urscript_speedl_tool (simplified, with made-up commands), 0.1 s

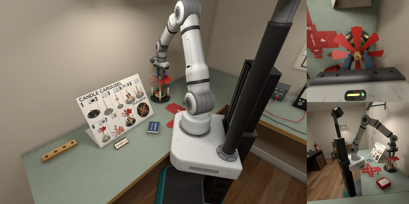R 49 537 1086, -2 100 -1, -73 -1 69, 36. Base. Camera 725, 0 58 82, 100 1 0

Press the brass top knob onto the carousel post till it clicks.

speedl(in_tool([-0.014, -0.013, -0.071, 0.00, 0.00, 0.00]), a=5)
rq_move(172)
set_base([0.000, 0.000, 0.00])
